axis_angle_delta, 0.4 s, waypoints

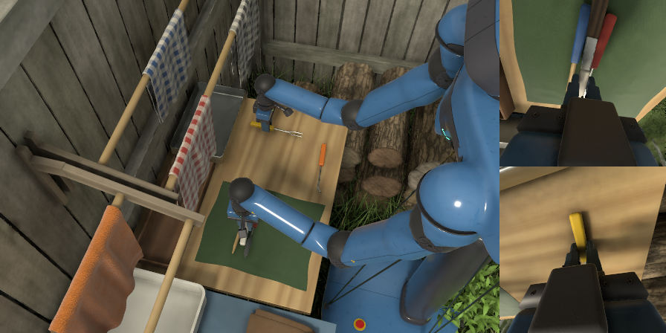R 585 -329 16, 0 0 -100, -4 -100 0, 17. L 539 95 56, 0 0 -100, -100 -8 0, 17. Base. Camera 289 687 1423, 19 -50 -85, -96 -28 -5

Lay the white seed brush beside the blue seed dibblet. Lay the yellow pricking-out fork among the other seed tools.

right position: -0.1 0.0 0.0; rotation: -0.23 -0.97 0.08 0.1; gripper: 0.0
left position: 0.2 1.3 -0.4; rotation: 0.12 -0.12 -0.99 3.8; gripper: 0.0
base: 0.0 0.0 0.0
